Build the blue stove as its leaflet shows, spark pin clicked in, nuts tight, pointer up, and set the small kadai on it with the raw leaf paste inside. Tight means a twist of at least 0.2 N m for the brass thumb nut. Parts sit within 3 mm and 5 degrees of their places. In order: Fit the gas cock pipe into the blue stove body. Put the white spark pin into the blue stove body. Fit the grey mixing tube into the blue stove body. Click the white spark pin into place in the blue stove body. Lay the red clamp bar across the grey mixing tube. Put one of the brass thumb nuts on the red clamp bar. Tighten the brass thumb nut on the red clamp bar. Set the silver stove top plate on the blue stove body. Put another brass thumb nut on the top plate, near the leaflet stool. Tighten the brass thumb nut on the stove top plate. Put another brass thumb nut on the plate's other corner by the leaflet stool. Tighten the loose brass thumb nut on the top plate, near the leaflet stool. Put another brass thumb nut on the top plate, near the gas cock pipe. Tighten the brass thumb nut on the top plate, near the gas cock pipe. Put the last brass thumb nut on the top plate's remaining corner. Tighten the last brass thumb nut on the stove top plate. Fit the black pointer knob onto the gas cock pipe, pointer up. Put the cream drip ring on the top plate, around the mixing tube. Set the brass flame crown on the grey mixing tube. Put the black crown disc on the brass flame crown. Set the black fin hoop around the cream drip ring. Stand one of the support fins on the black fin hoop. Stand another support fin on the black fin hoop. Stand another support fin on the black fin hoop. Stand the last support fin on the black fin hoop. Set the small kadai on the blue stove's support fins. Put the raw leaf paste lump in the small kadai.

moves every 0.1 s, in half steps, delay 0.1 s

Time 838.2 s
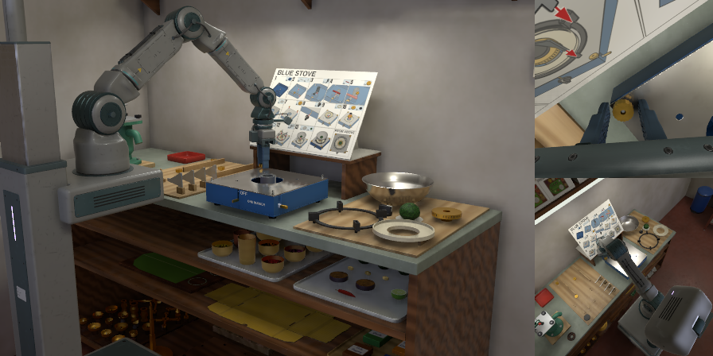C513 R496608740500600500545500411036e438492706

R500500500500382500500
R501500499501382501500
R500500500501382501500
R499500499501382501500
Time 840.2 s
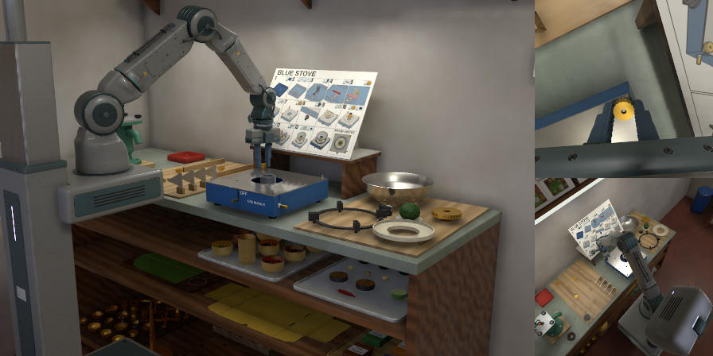C513 R496608740500600500587500549025e448492693

hold
hold
R501500499500546500500
R501500499500594500500
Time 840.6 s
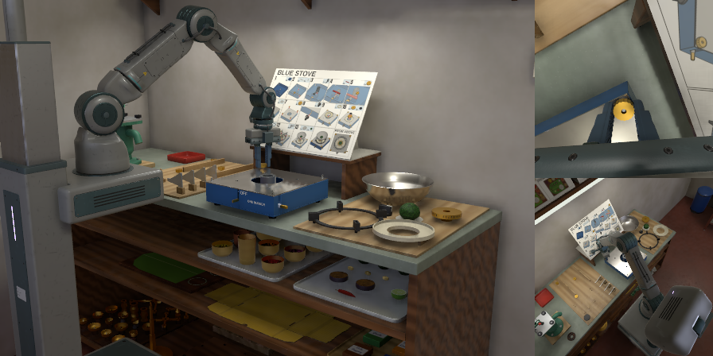C513 R496608740500600500588500547025e448492693

R501500499497618500500
R501500499497618500500
R503500497499618499500
R503500497500620500500e470504537
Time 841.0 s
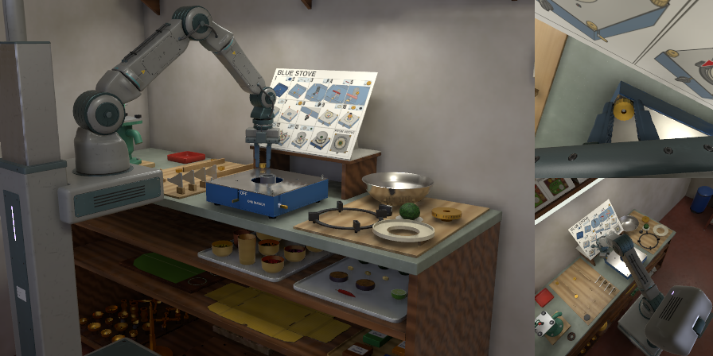C513 R496608740500600500597500475025e444491699

R503500497499620499500
R503500497499618499500
R504500496499618499500
R504500496497618500500
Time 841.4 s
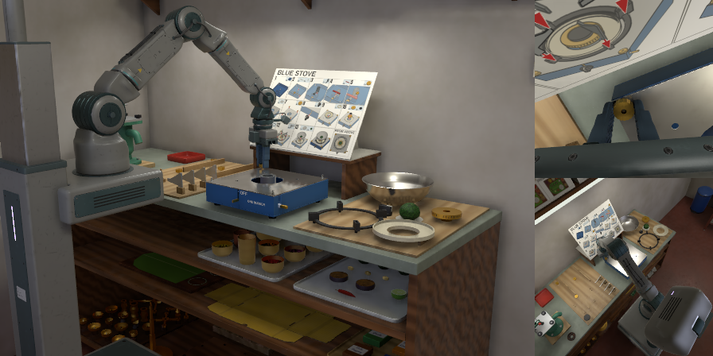C513 R496608740500600501545501411025e437492706

R504498496497620500500
R504498496499620499500
R504498496497618497500
R506498494497618497500
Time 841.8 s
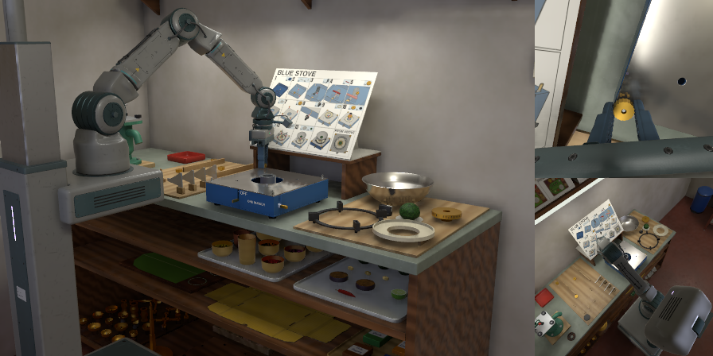C513 R496608740499600501462500408025e432494713

R506498494499620499500
R506498494499612499514
R506498494497572500511
hold
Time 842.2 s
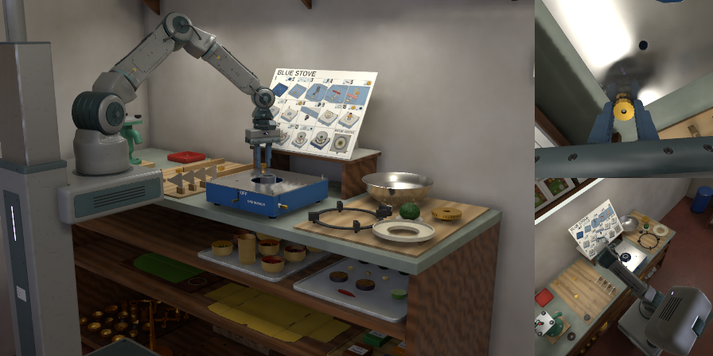C513 R496608740500600501406500466035e428497719

R499502501
R497500503500492500500
R499500501500452500500
R500500500500408500500
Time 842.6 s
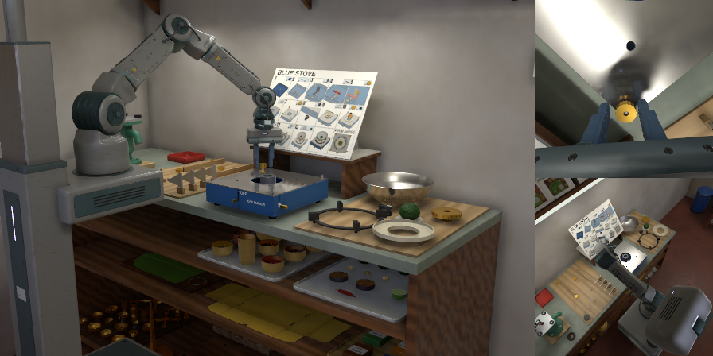C513 R496608740500600500403500476036e427498720

R500500500500386500500
R500500500501382501500
R500500500501382501500
R500500500501382501500
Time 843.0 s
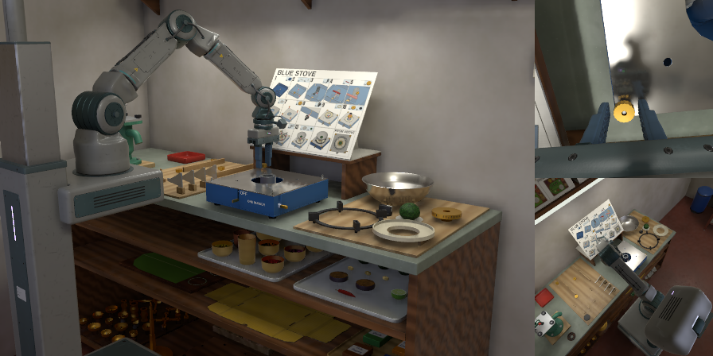C513 R496608740500600500444500417036e431495715

R500498500501382501500
R500500500501380499500
R500500500501380499500
R497500500501382501500
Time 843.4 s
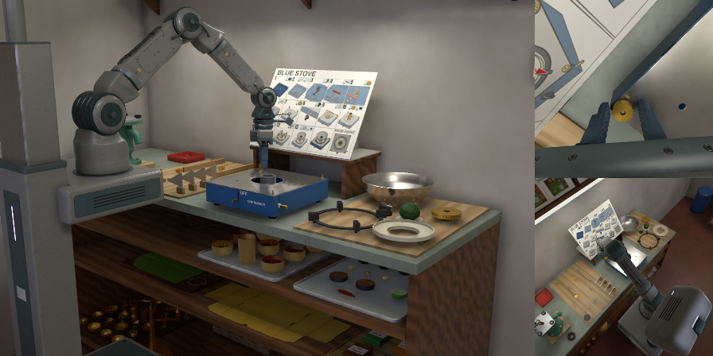C513 R497608740500600500525500403036e437493707

R499500499500382503500e523496473
R501500499500382500500
R500500500500382500500
R500500500501382501500
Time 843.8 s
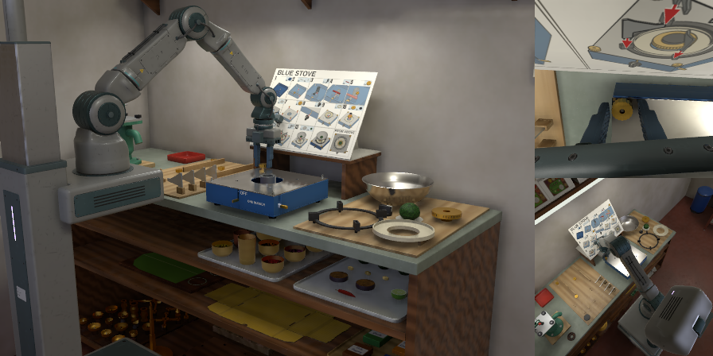C513 R496608740500600500589500455036e442491701

R500500500501382501500
R500500500501382499500
R499500501501382499500
R499500501501382501500
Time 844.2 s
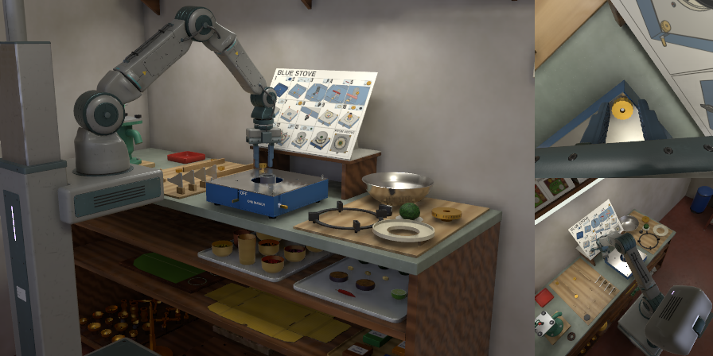C513 R497608739500600500593500538036e447492694

R499500501501382501500
R499498501500390500464
R500498500500428500500
R500500500500472500500
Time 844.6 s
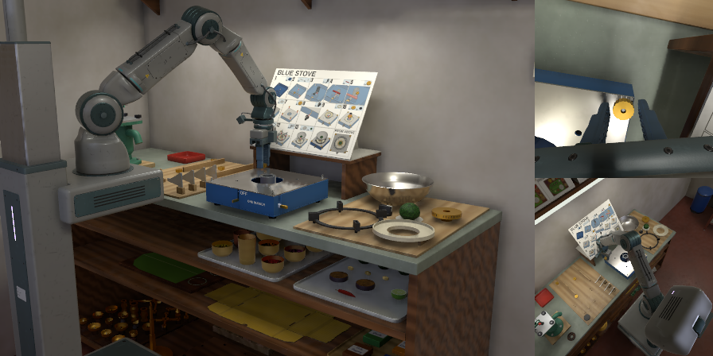C513 R496608740500600500535500594029e453493687

hold
R500500500500508500500
R500500500500548500500
R500500500500592500500
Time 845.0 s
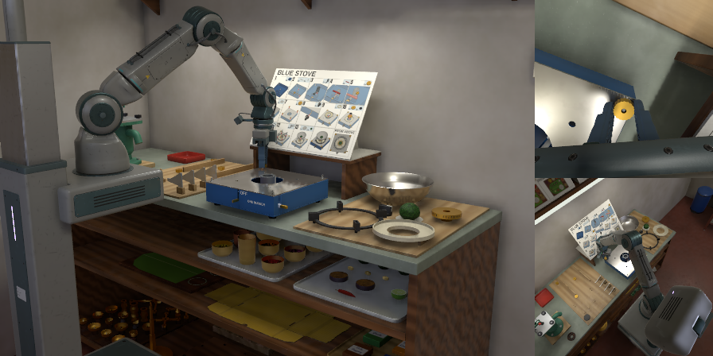C513 R496608740500600500524500597025e453494687

R500500500500614500500
R501500499499618499500
R501500499499618499500
R501500499497618500500
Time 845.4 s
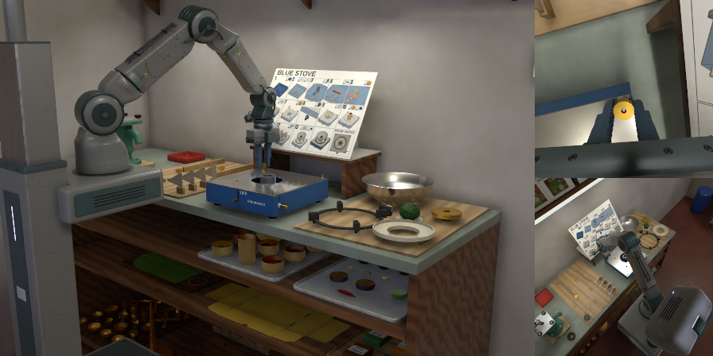C513 R496608740500600501583500556025e449492692

R501500499497618500500
R503500497499612499500
R503500497500572500500
R503500497500528500500
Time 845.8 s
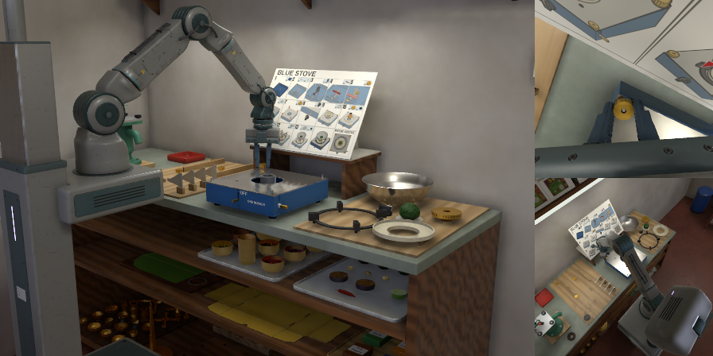C513 R496608740500600500597500477025e444491699

hold
hold
R503500497499546499500
R503500497499594499500
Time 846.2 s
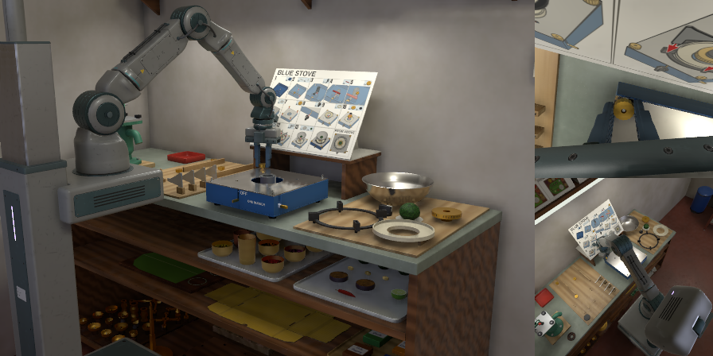C513 R496608740500600500593500464025e443491700

R503500497497618500500
R503500497497618500500
R504500496499618499500e470510540
R504500496499618499500
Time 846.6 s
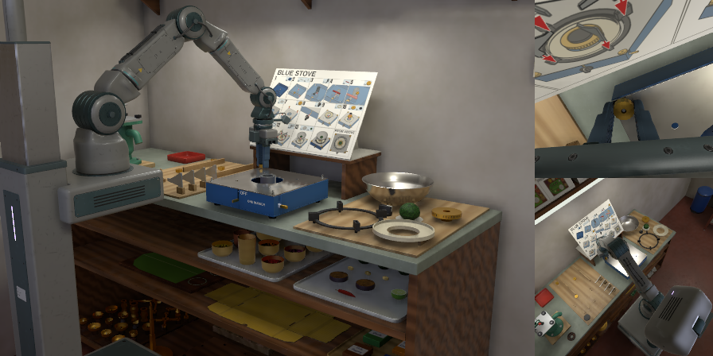C513 R496608740499600500545501410025e438492706

R504500496499620499500
R504500496499620499500
R504500496496618499500
R506500494496618499500
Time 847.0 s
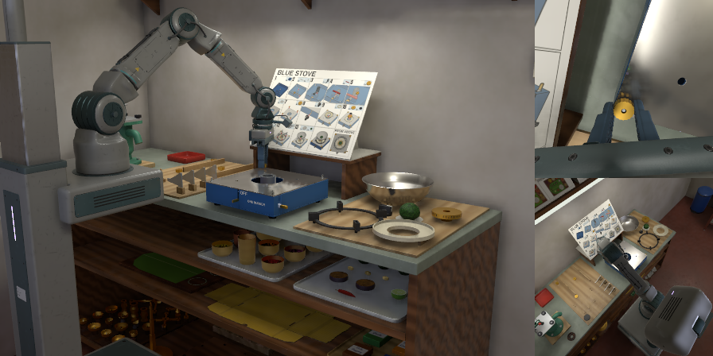C513 R496608740499600501462501408025e432494713

R506500494497618500500
R506500494499612499515
R506500494499572499511
R504500496499528499500
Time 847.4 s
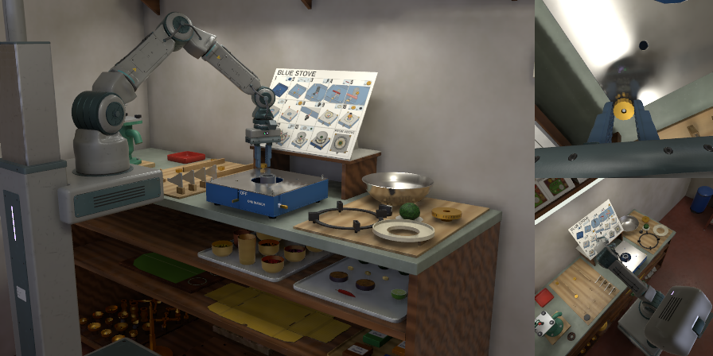C513 R496608740500600501406500466028e428497719

R499502501
R499500501499492501500
R497500500499452501500
R499500499500408500500
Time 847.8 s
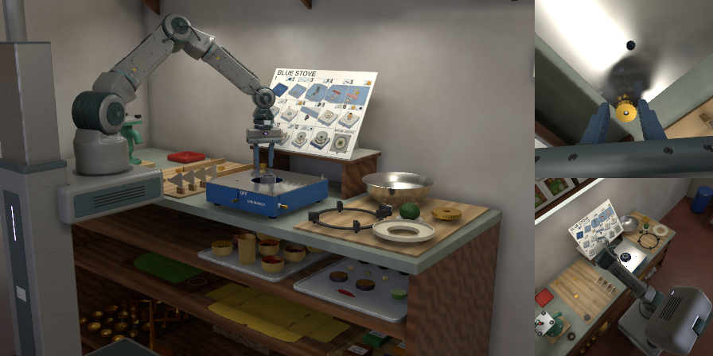C513 R497608740500600500403500476036e427498720

R500500500501386499500
R500500500500382500500
R500500500500382500500
R499500501501382501500
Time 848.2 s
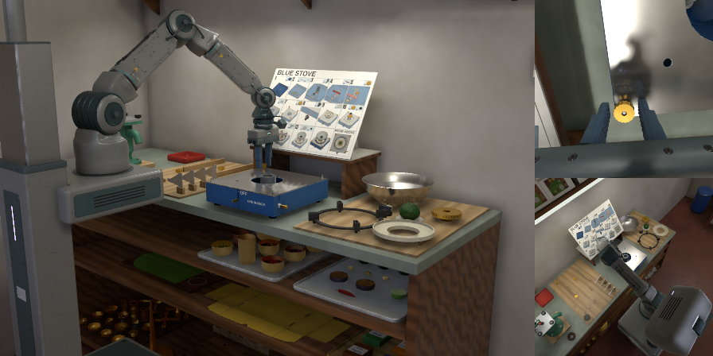C513 R496608740500600500443500417036e431495715

R500498500501382501500
R500500500500380500500
R500500500500380500500
R499500501501382501500
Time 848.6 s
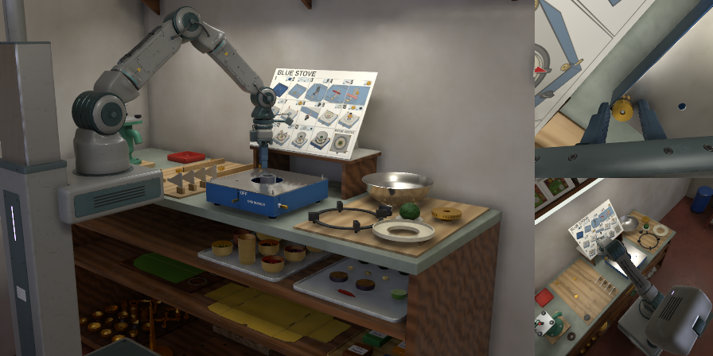C513 R496608740500600500525500403036e437492708

R500498500501382501500e522496471
R501500499500382500500
R499500499500382500500
R500500500500382500500
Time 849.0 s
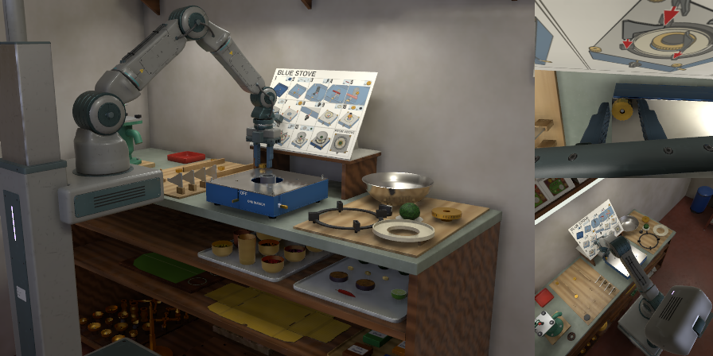C513 R496608740500600500589500455036e442492701

R500500500501382501500
R499500501501382501500
R500500500500382500500
R499500501501382499500
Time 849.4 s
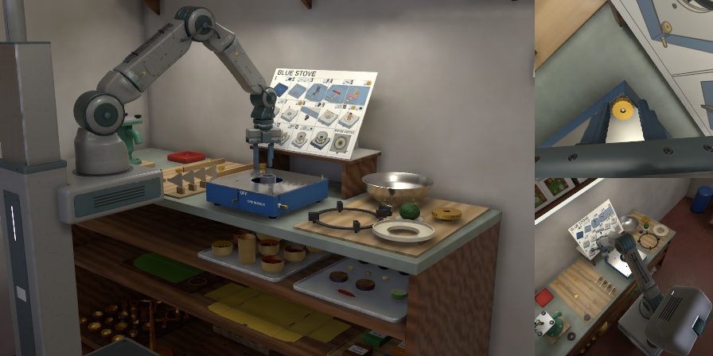C513 R496608740500600500593500538036e447492694

R499500501501382501500
R500500500501388501464
R500500500500428500500
hold
